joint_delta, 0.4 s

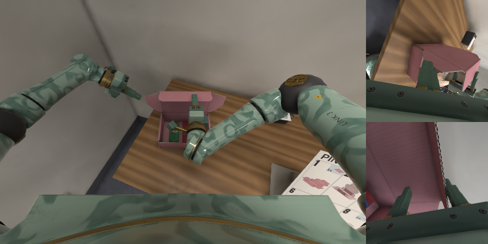R joints 79 11 -127 111 38 -133 83, 471 -43 1010, 99 0 -17, 17 0 99, 66. L joints 61 41 -62 66 135 -85 35, 540 203 982, 0 -71 -70, 0 -70 71, 0. Torso joints 417. Base. Head 0 57. Camera 111 0 1441, 54 0 -84, 0 -100 0

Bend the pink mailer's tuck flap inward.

R588598654673731565454499 L500499500498500500500500 E501500
